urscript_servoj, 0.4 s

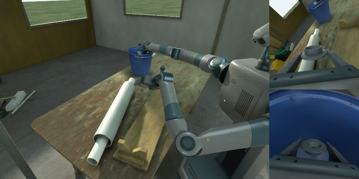R joints 54 80 -42 36 -115 60 25, 435 -1059 122, 24 -51 -83, -93 -38 -3, 107. L joints 68 -7 -64 98 -131 69 -9, 544 -343 236, 27 -77 -58, -91 1 -42, 107. Torso joints 561. Camera 759 517 767, -15 -83 -53, -98 18 -1
servoj([0.9367, 1.3898, -0.7316, 0.6215, -2.0102, 1.0405, 0.4276]) # right
rq_move(42) # right
servoj([1.1937, -0.1201, -1.1206, 1.7177, -2.2851, 1.2029, -0.1561]) # left
rq_move(41) # left
set_torso([0.561])

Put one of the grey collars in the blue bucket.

servoj([0.9181, 1.3770, -0.7328, 0.6004, -1.9979, 1.0169, 0.4210]) # right
rq_move(12) # right
servoj([1.1934, -0.1198, -1.1204, 1.7186, -2.2856, 1.2028, -0.1556]) # left
rq_move(61) # left
